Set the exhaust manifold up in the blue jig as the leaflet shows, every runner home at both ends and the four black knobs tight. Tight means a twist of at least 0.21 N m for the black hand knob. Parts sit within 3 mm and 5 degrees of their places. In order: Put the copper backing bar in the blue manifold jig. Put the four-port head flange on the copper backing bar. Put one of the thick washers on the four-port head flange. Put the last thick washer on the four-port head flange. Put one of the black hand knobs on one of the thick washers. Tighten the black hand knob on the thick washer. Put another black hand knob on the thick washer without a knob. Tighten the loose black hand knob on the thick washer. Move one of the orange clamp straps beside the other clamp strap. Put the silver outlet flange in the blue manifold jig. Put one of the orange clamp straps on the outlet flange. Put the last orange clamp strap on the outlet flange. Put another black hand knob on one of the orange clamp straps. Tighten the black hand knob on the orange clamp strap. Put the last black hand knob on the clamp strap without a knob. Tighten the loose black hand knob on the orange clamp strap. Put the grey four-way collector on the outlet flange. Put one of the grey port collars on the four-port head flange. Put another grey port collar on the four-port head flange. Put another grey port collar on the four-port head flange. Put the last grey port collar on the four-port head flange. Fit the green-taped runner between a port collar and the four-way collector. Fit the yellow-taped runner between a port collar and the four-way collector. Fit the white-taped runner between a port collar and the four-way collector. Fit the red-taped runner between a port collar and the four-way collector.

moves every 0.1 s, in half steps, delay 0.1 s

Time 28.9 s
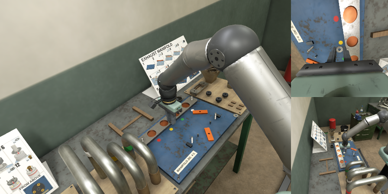C535 R506650406500600500441500581021e541538342

R405494460499512502500
R403500459499510502500
R407504459500510500500
R425510465500510500500
R444516476502508501500
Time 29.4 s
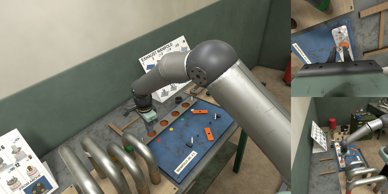C535 R480649395500600500450500587021e528543336

R470520488
R489520495
R500512500
hold
hold
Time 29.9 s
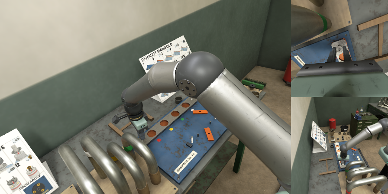C535 R472653392500600500453500589021e523546334

hold
R500500500
R497502501
R497508501
R500514500
R501524498
R500536500
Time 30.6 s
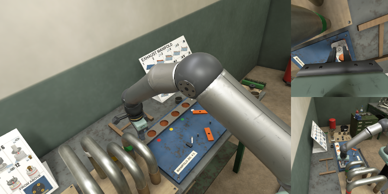C535 R472654392500600500453500589021e523547335

R500528500
R500514500
hold
hold
hold
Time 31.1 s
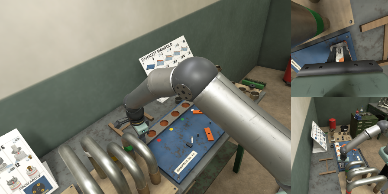C535 R472660392500600500453500589021e521550336

R500500500498500499515
R500500500498500499511e505500508
hold
hold
R500492500
R500474500
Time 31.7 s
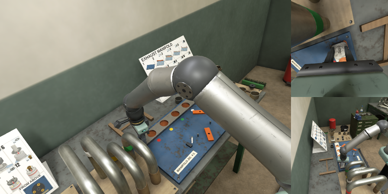C535 R472660392500600500453500588032e522550337

R509460501
R524454506
R549454513500500500506
R576458518
R596466522
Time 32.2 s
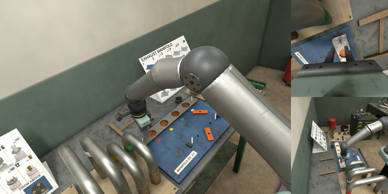C535 R478650393500600500453500588038e527543335

R602474523
R603480524
R603484524
R605488525
R605492525
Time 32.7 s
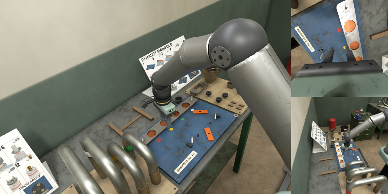C535 R505643399500600500453500588038e542533335

R605498525
R605500525
R605502525
R605506525
R605510525
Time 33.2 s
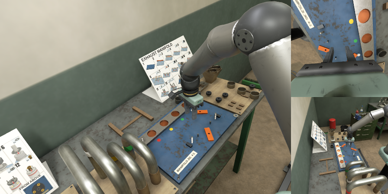C535 R535642406500600500453500588038e555528337

R603514524
R603516524
R603520524
R602526526e547514530
R601532525
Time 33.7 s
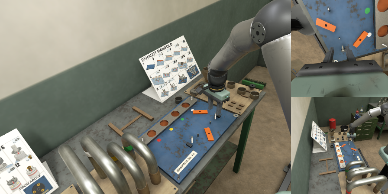C535 R564646412500600499453501588038e566530343

R595538523
R585542519
R567542515
R539536509
R517524504
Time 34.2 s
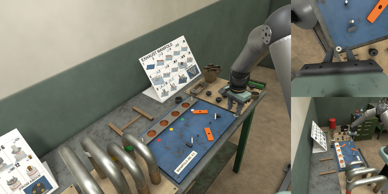C535 R588657418500600499453501588038e577536353

hold
hold
R500500500
hold
R500504500
R501512498502500501500
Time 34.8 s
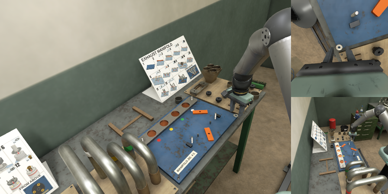C535 R590660418500600500453501588038e578538355

R501518498
R501518498
R500512500
hold
hold
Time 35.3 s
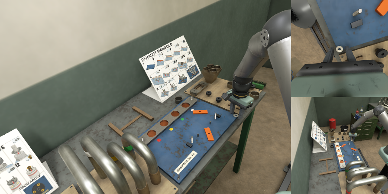C535 R591664418500600500453500588038e579540357

hold
R500500500500500500462
hold
hold
hold
R498494499
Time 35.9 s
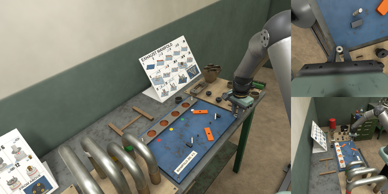C535 R591664418500600500453500588021e579540357

R498484499
R500476500
R502474501
R500482500
R500492500
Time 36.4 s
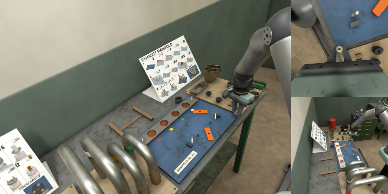C535 R591659418500600500453500588021e579537354

hold
hold
hold
R489494510
R475486520
R459478533
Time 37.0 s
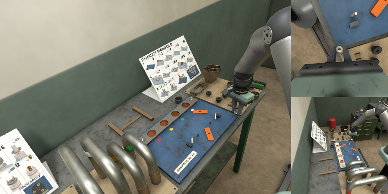C535 R590658419500600500453500589021e578537354

R446472546
R434474555
R426478559
R424480563
R425482564
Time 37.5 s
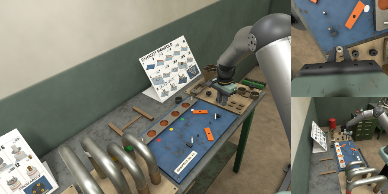C535 R574651432500600500454500589021e570541357

R425488564
R424494563
R425500561
R429504559
R442512548
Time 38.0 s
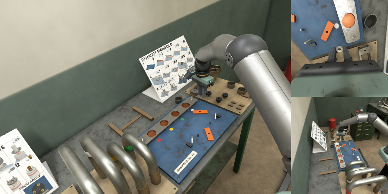C535 R553648450500600500453500589021e561555366

R459518533
R479518517
R493518507
R499512502
hold
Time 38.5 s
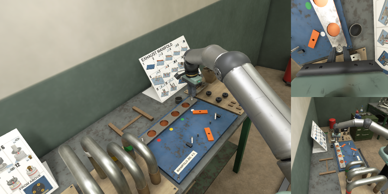C535 R544652458500600500453500588021e557567372

hold
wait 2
R503502499
R503508499
R500514500
R500526500
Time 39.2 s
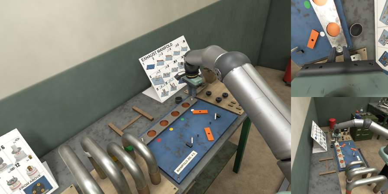C535 R544654458500600500453500588021e557567372

R500534500
R500526500
R500514500
hold
hold
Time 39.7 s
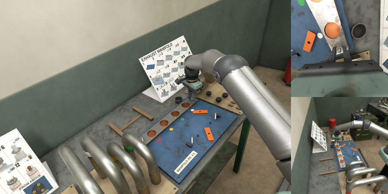C535 R544660457500600500453500589021e557570373

hold
R500500500500500500515
R500500500500500500511
hold
hold
R500492500
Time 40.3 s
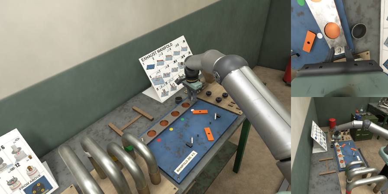C535 R544660457500600500453500588032e557570373

R500476500
R495462492
R488454482
R473456461
R458462437
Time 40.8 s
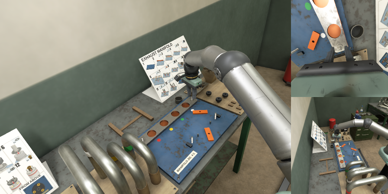C535 R543653456500600500453500589032e556565371

R447470420
R443480415
R442488413e478444445
R441494411e482452448
R443500415
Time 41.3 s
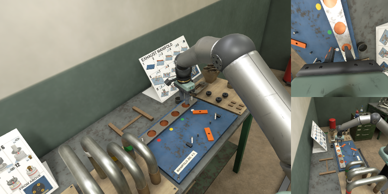C535 R529646435500600501453499588032e549547356

R449510421
R458514437
R471516457
R485514476
hold
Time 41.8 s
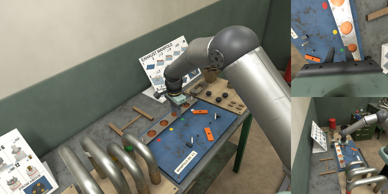C535 R516648416500600501453499589032e544540345

hold
hold
hold
hold
B500494500
B500484500
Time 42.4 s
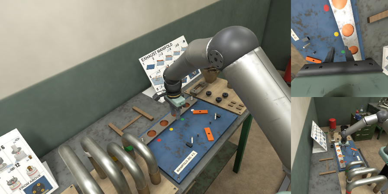C535 R515649415500600500453500588032e544540345

B501473500
B501462500
B500453500
B501446500
B501441500
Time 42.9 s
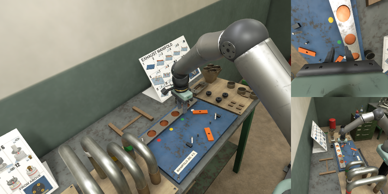C535 R527649426500600500453500588032e556540356

B500437500
B501435500
B502435500
B501438500
B500443500
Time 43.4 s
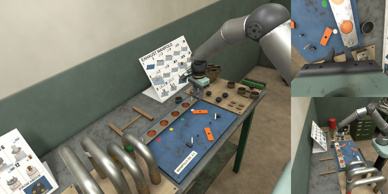C535 R553649450500600500453500588032e581540380

B501449500
B501456500
B500465500
B500476500
B500487500
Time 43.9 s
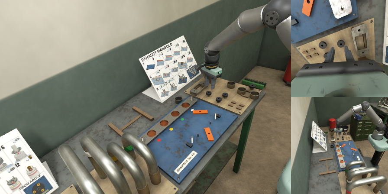C535 R573649468500600500453500588032e601540398

hold
hold
hold
hold
hold
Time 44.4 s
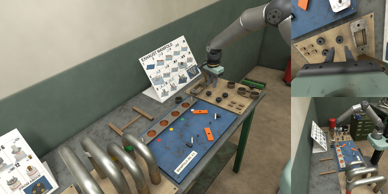C535 R575649470500600500453500588032e604540400

hold
R498500499500488500513
R497500498500472500500
R494502498500454500500
R492506497500438500500
R492510497500430500500
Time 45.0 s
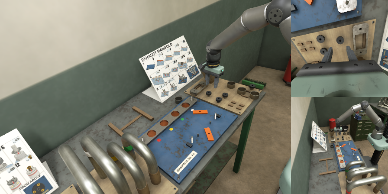C535 R574649470500600500436500577045e605540401

R494510498500426500500
R492510497500424500500
R492510497500426500500
R495512497500426500500
R495510497500426500500
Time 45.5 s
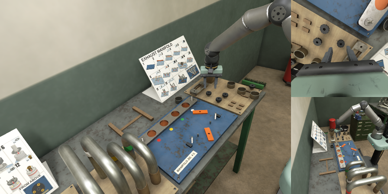C535 R572652469500600500402500517045e609541405

R495510497500428500500
R494510498500434500500
R494512498500456500500
R497512498500476500500
R500508500
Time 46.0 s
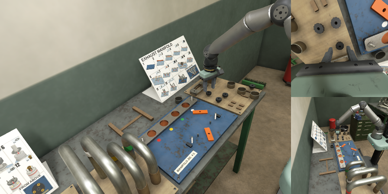C535 R571655468500600500409500458045e612543408

R500504500500498500500
hold
hold
R500508500
R501518498
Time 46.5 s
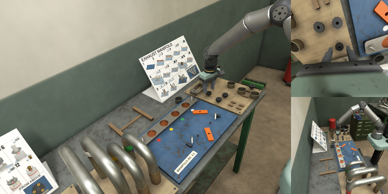C535 R571656468500600500411500453045e612543409

R501520498
R500518500
R500518500
R500516500
R500508500
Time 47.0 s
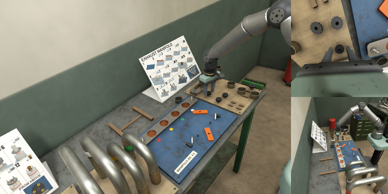C535 R571661468500600500411500454045e611545410

hold
R500500500500500500460
R500500500500500500460
R500500500500500500463
hold
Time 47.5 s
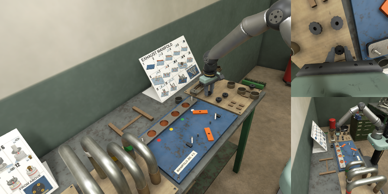C535 R571662468500600500411500454028e611546411

R500498500
R500486500
R500474500
R500472500
R500476500
R500484500
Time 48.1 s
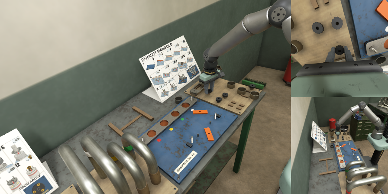C535 R571658468500600500411500454028e612544409

hold
hold
hold
R488496492500486500500
R476492482500472500500
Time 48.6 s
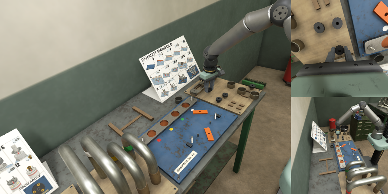C535 R571656468500600500412500452028e612543409

R461488468500454500500
R450486460500438500500
R441484455500428500500e498496496
R439484451500424500500
R439486451500424500500
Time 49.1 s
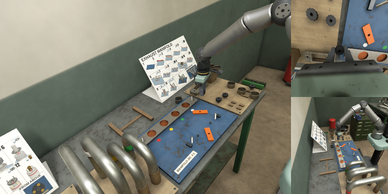C535 R558652458500600500450500414028e611542407

R436488449500424500500
R436490449500424500500
R437490450500424500500
R437490450500424500500
R437490450499424502500
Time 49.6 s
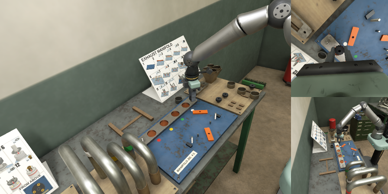C535 R540649444500600500521500402028e607542405

R437490450499424502500
R436492451500424500500
R437494450500424500500
R437492450500424500500
R436492449500424500500
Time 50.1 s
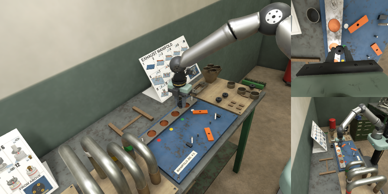C535 R522647430500600500582499442028e600547406

R436494449500424500500
R437496450500424500500
R437496450501424503500e462534499
R434498450501424503500e461540498
R436498451500424500500
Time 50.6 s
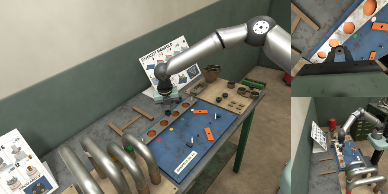C535 R505645416500600500599500512028e590555405

R437500450500424500500
R437500450500424500500
R437500450500424500500
R436504449501424503500
R437506450501424503500
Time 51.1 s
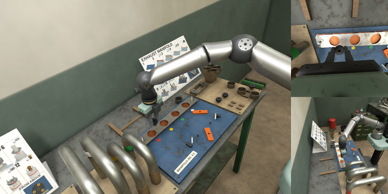C535 R487645402501600500565499576028e576567401

R439508451500426500500
R448510459500436500500
R459512468502450501500
R478514483502472501500
R490518493500490500500
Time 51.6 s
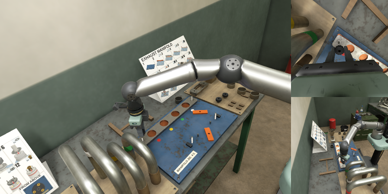C535 R473648391500600501513499599028e563578390

R497512501
R500504500
hold
hold
R499500502
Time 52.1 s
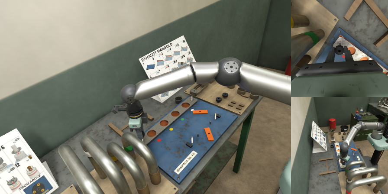C535 R472650391500600500511499599028e562580389

R499502502499498502500
R499508502
R501512503500500500500
R500518500
R501522498
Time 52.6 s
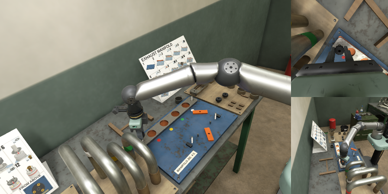C535 R472652392500600500510500599028e562581390

R500518500
R500512500
hold
hold
R503502499500544500500
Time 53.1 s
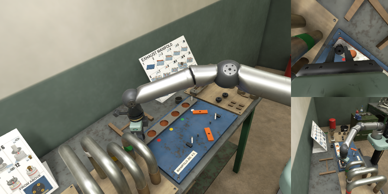C535 R472655392500600500510500599028e562583390

R501502498500590500500e499496497
R501502498498606499500
R501502498498606499500
R501502498500606500500
R501502498498606499500
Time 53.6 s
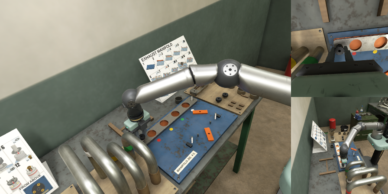C535 R472655392500600501581500559028e561581388

R501502498498606499500
R499502497500606500500
R499502497500606500500e499496494
R499502497500606500500
R498502499500604500500
